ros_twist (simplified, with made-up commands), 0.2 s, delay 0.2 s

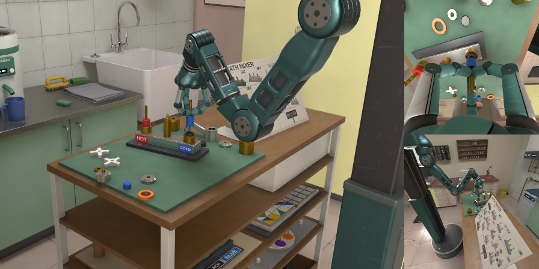R 507 -10 141, 0 0 -100, -89 45 0, 4, tips 0 -10 135, 9 5 135, -9 5 135. Base. Camera -417 900 568, 65 -68 -35, -71 -70 4

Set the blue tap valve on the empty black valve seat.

twist: {linear: {x: 0.001, y: 0.000, z: -0.062}, angular: {x: 0.00, y: 0.00, z: -0.02}}
gripper: {position: 0.000}
thumb: {thumb_x: 0.000, thumb_y: 0.000, thumb_z: 0.000}
index: {index_x: 0.000, index_y: 0.000, index_z: 0.000}
middle: {middle_x: 0.000, middle_y: 0.000, middle_z: 0.000}
cmd_vel: {linear: {x: 0.000, y: 0.000}, angular: {z: 0.00}}
